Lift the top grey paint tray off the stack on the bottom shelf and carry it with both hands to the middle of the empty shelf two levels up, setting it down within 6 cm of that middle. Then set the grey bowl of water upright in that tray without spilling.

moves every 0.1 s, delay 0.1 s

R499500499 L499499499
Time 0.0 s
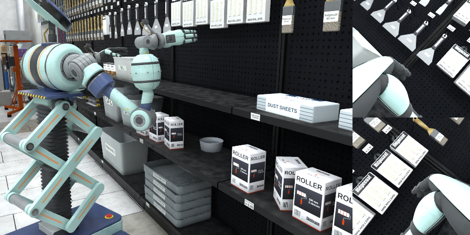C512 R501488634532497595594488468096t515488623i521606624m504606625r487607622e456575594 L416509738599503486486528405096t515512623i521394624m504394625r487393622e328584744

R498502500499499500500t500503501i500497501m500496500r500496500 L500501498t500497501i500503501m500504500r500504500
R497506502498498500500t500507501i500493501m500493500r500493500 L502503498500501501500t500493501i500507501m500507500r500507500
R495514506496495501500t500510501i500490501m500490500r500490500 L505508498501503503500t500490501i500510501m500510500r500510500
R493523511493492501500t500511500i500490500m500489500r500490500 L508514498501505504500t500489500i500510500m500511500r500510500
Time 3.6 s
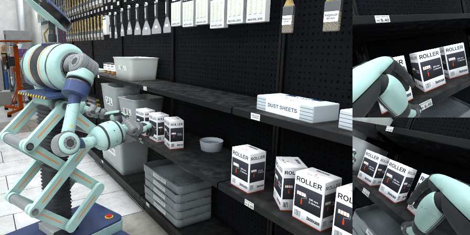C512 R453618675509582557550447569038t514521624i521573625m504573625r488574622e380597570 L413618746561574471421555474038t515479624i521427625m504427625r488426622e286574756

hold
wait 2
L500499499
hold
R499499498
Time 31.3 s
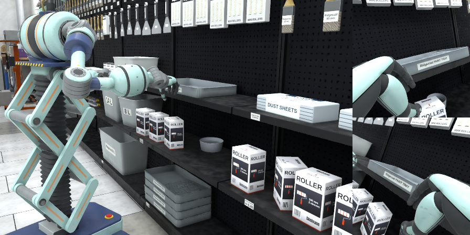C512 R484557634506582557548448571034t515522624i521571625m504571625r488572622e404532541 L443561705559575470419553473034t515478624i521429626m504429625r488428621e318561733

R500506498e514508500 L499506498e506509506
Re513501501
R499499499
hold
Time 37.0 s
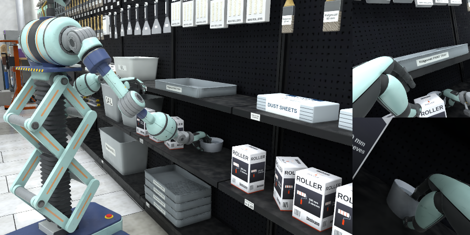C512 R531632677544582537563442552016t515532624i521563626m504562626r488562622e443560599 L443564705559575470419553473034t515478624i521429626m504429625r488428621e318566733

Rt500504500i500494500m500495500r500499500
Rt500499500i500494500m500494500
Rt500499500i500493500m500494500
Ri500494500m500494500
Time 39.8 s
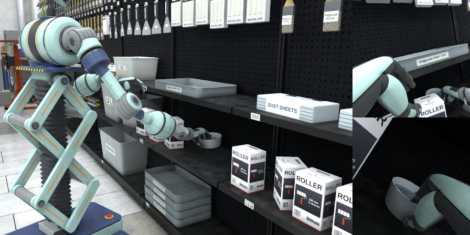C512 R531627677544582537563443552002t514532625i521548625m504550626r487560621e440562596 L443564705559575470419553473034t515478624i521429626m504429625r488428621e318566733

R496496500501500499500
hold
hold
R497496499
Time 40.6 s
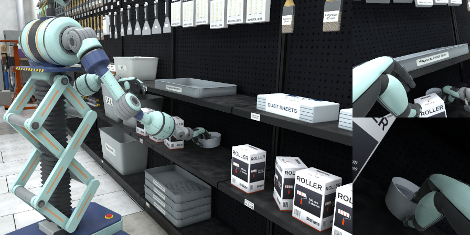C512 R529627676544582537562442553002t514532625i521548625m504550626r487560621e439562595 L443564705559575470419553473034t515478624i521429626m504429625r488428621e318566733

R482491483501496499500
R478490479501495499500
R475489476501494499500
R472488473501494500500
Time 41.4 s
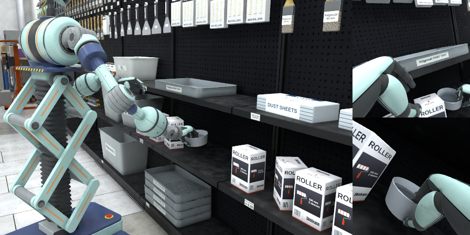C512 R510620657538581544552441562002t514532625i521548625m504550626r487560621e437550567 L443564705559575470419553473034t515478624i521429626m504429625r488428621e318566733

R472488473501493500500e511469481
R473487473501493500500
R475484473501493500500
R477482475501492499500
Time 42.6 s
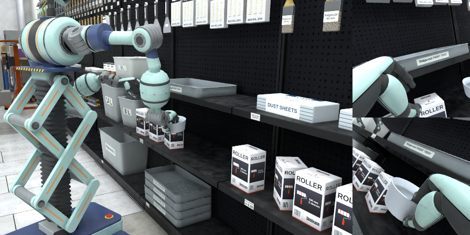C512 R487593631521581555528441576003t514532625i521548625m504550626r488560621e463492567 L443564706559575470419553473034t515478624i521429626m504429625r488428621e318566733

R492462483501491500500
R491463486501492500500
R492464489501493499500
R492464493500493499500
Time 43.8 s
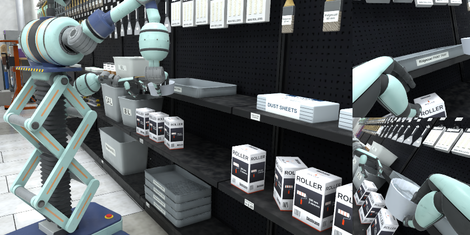C512 R476548634510581558512441580003t514531625i521548625m504550626r488560621e461448595 L443564705559575470419553473034t515478624i521429626m504429625r488428621e318566733

R492470519e475474487
R495474521501501500500e478481485
R499479525e483490482
R503485528501501500500e490499479
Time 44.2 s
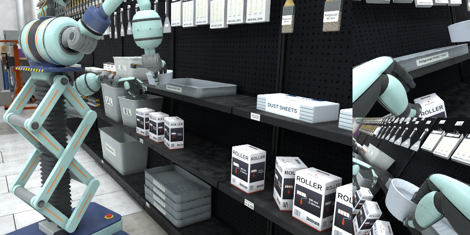C512 R474537643511581558514441579003t514531625i521548625m504550626r488560621e450436589 L443564705559575470419553473034t515478624i521429626m504429625r488428621e318566733

R507490530501501500500e499510477
R511494532501502500500e507516482
R513497533e515518494
R513499533500502499500
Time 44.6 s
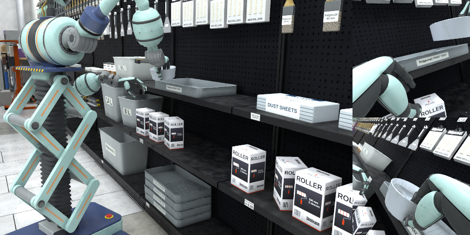C512 R478533657512581558517441579003t514531625i521548625m504550626r488560621e446437580 L443564705559575470419553473034t515478624i521429626m504429625r488428621e318566733

R514499534500502499500
R514499535501502500500e524520513
R514499534501502500500e525520518
R515499534501502499500e524519521
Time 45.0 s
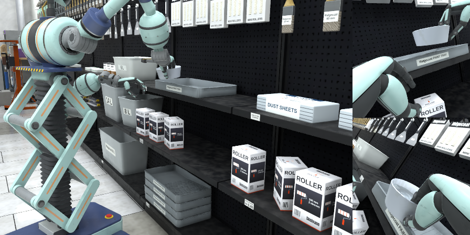C512 R484534673513581557519441579003t514531625i521548625m504550626r488560621e452442582 L443564705559575470419553473034t515478624i521429626m504429625r488428621e318566733

R515499534501502499500e523517525
R514500534501503499500
R514499535
R514500534501502500500
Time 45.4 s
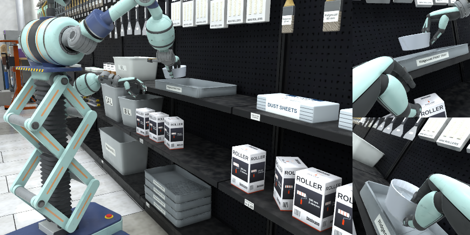C512 R491534689516581556521442578003t514531625i521548625m504549626r488560621e459447590 L443564705559575470419553473034t515478624i521429626m504429625r488428621e318566733

R515500534501502500500e517515537
R513500532501502499500e516517534
R512501530501502499500e515518533
R510502525501502499500e514519529
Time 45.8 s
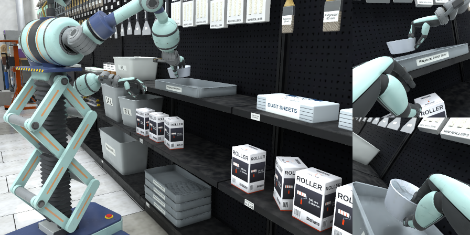C512 R498534704517581556523442578003t514531625i521548625m504549626r488560621e464451601 L443564705559575470419553473034t515478624i521429626m504429625r488428621e318566733

R508505519e513521525
R505508512501501500500e510517524
R502511507e508515523
R500513503e508516521
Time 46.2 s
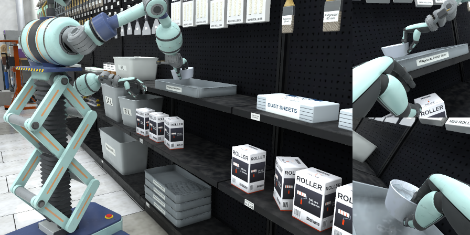C512 R502538712518581556525442577003t514531625i521548625m504549626r488560621e468456608 L443564705559575470419553473034t515478624i521429626m504429625r488428621e318566733

R499515500e508517519
R499516499e508518518
R499516498e507517517
R498514498500501500500e506516517
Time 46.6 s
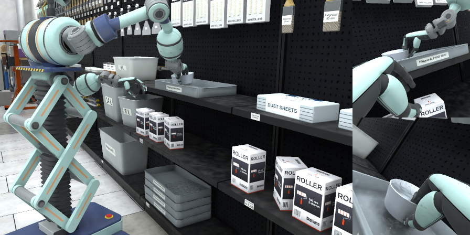C512 R502546713518581556525441577003t513531625i521548625m504549626r488560621e470460612 L443564705559575470419553473034t515478624i521429626m504429625r488428621e318566733

R498512499
R498510498
R499507498
R499506498500500500500
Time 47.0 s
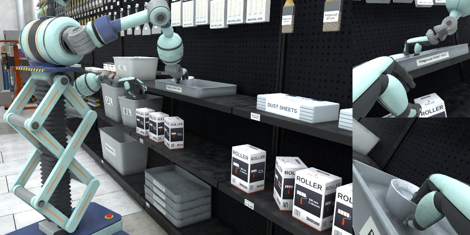C512 R502551713518581555525442577002t514532625i521548625m504549626r488560621e471464615 L443564705559575470419553473034t515478624i521429626m504429625r488428621e318566733

R498506498
R498506498
R499506498499500500500
R499507498
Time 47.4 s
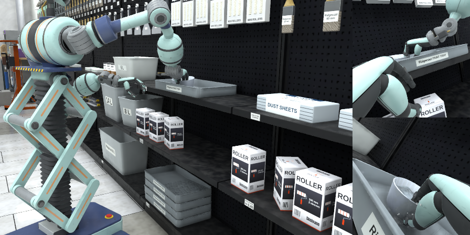C512 R502552713518581556525441577002t515533625i522549625m504550626r488559621e472465615 L443564705559575470419553473034t515478624i521429626m504429625r488428621e318566733

hold
hold
hold
hold
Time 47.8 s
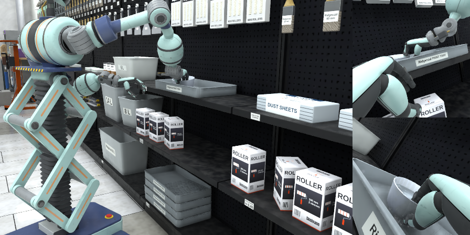C512 R502552713518581556525441577002t515533625i522549625m504550626r488559621e472465615 L443564705559575470419553473034t515478624i521429626m504429625r488428621e318566733

hold
hold
hold
hold
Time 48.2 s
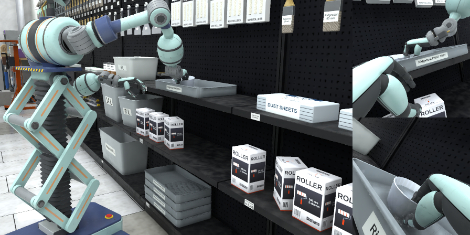C512 R502552713518581556525441577002t515533625i522549625m504550626r488559621e472465615 L443564705559575470419553473034t515478624i521429626m504429625r488428621e318566733

hold
hold
hold
hold
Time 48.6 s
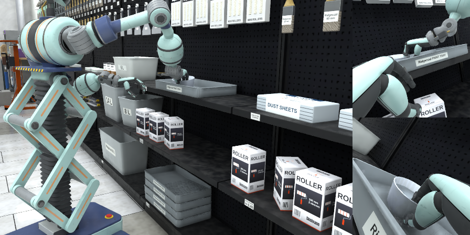C512 R502552713518581556525441577002t515533625i522549625m504550626r488559621e472465615 L443564705559575470419553473034t515478624i521429626m504429625r488428621e318566733

hold
hold
hold
hold
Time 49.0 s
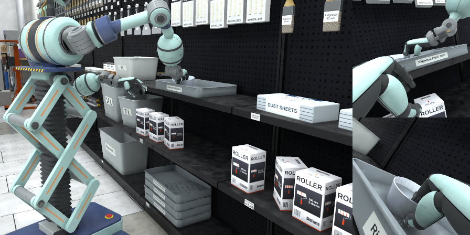C512 R502552713518581556525441577002t515533625i522550625m504550626r488559621e472465615 L443564705559575470419553473034t515478624i521429626m504429625r488428621e318566733

hold
hold
hold
hold
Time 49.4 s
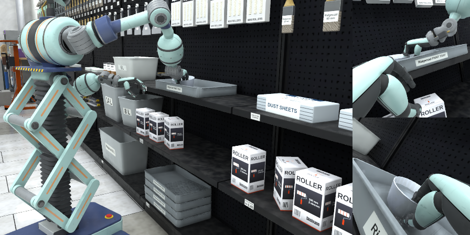C512 R502552713518581556525441577002t515534625i522550626m504550626r488559621e472465615 L443564705559575470419553473034t515478624i521429626m504429625r488428621e318566733

hold
hold
hold
hold
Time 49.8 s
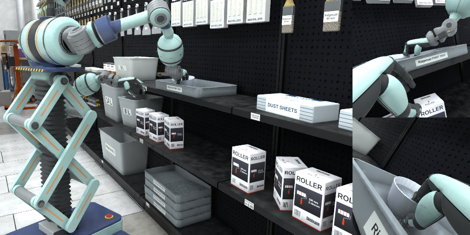C512 R502552713518581556525441577001t515534625i522550626m504550626r488559621e472465615 L443564705559575470419553473034t515478624i521429626m504429625r488428621e318566733

hold
hold
hold
hold
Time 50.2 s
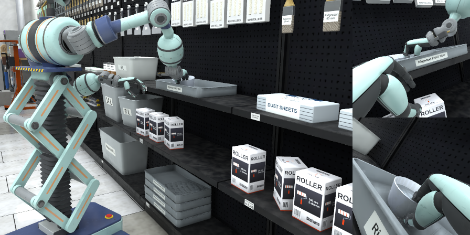C512 R502552713518581556525441577001t515534625i522550626m504551626r488559621e472465615 L443564705559575470419553473034t515478624i521429626m504429625r488428621e318566733

hold
hold
hold
hold
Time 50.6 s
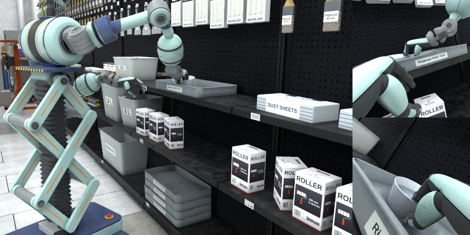C512 R502552713518581556525442577001t515534625i522550626m504551626r488559621e472465615 L443564705559575470419553473034t515478624i521429626m504429625r488428621e318566733

hold
hold
hold
hold
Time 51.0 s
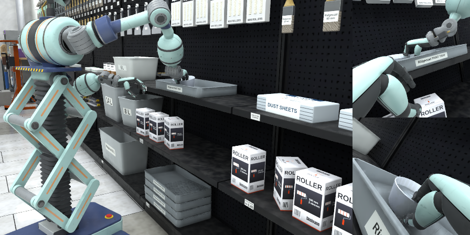C512 R502552713518581556525442577001t515534625i522550626m504551626r487560621e472465615 L443564705559575470419553473034t515478624i521429626m504429625r488428621e318566733

hold
hold
hold
hold
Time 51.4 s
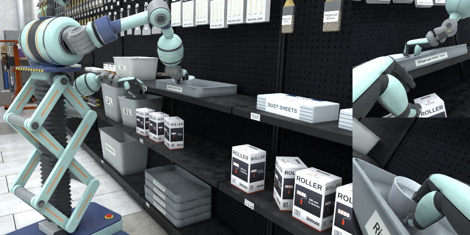C512 R502552713518581556525442577001t515534625i522550626m504551626r487559621e472465615 L443564705559575470419553473034t515478624i521429626m504429625r488428621e318566733

hold
hold
R498502497
R498500497
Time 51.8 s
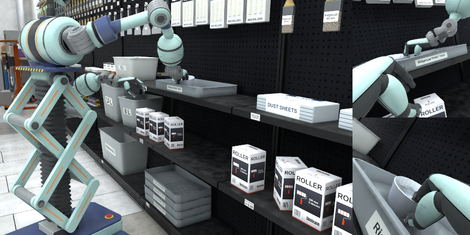C512 R502552713518581555525442577001t515535625i522550626m504551626r488559621e472465615 L443564705559575470419553473034t515478624i521429626m504429625r488428621e318566733

R499499498
R499497498
hold
hold
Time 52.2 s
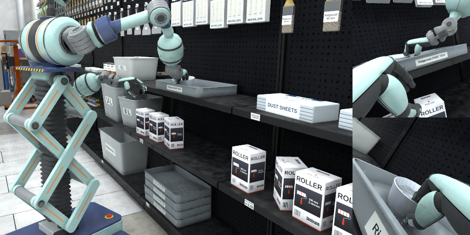C512 R502552713518582555526443578002t515534625i522550626m504551626r488559621e472465615 L443564705559575470419553473034t515478624i521429626m504429625r488428621e318566733

hold
hold
hold
hold
